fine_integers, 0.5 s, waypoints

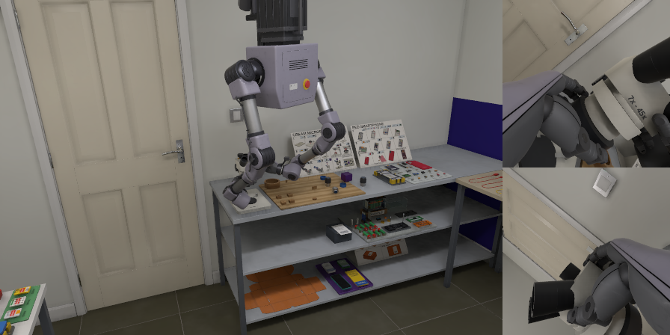R 244 -21 1018, 41 91 11, 89 -42 18, 73, tips 15 4 124, 25 94 125, 5 90 125, -12 43 56, -28 41 51. L 253 21 929, 19 -98 0, -98 -19 0, 89, tips 15 4 124, 25 -100 125, 5 -100 125, -15 -96 122, -37 -91 108. Base. Camera -1098 1268 1639, 68 -65 -33, -70 -71 -5
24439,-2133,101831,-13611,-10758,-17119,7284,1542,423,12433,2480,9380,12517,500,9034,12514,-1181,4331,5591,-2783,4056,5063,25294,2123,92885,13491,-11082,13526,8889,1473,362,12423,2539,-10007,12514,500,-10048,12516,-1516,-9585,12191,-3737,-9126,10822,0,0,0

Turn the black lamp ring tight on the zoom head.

24474,-2083,101845,-13592,-10786,-17154,5806,1831,5114,11399,2281,6798,12429,500,6741,12107,-1173,4340,5593,-2765,4066,5064,26549,1861,92736,7591,-14373,7652,9600,1465,1225,12313,2539,-10507,12414,500,-10648,12516,-1623,-10665,12193,-3987,-10259,10332,-3,-6,-3
